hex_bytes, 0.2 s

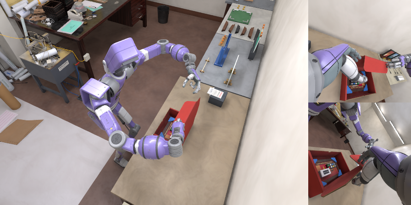R 157 1008 623, 39 83 40, -10 -39 92, 63, tips 15 8 125, 24 86 125, 6 86 126, -10 40 66. L 238 970 920, -51 39 -77, -86 -27 44, 63, tips 15 -8 125, 24 -87 126, 6 -85 125, -10 -40 66. Base. Camera 1269, 0 77 64, 100 -1 0

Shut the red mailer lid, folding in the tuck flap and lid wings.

8008008008008008006098008008007F37FD8008008008008008008008497B37E47856E3B4C5AF8007EF800803817800800800800800800800800800800
